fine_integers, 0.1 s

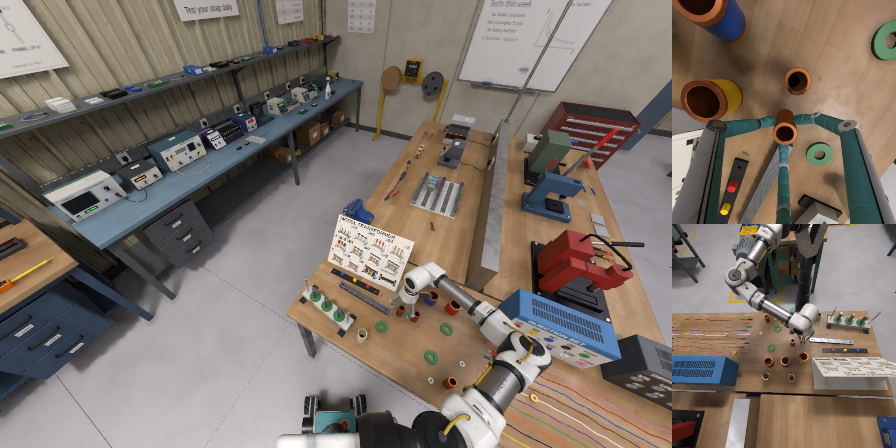R 493 -332 58, 0 0 -100, -77 64 0, 30, tips 0 -20 198, 20 10 199, -19 10 199. Base. Camera 57 -13 1136, 68 -1 -73, -2 -100 -1
49314,-33164,5809,-13345,28434,-26,2966,0,-1981,19842,1963,1043,19857,-1915,1011,19909,0,0,0

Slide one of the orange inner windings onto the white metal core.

49870,-30595,8867,-13357,28420,-26,1462,0,-1457,19716,880,618,19559,-804,508,19595,2,9,0
